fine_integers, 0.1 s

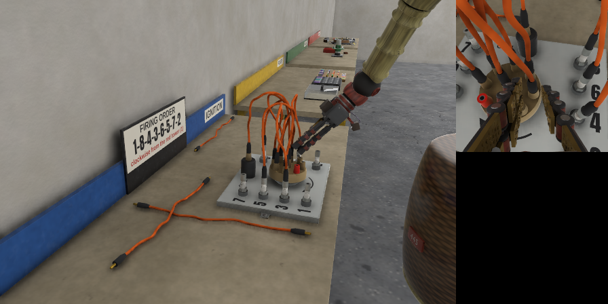R 348 -500 134, 68 -5 -73, -9 -100 -2, 27. Base. Camera 618 663 572, -3 -93 -37, -100 2 1
34831,-49952,13438,29085,-1445,11390,2686,0,0,0

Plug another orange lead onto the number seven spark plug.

31303,-49234,16424,29241,-1467,11002,2687,-3,6,2
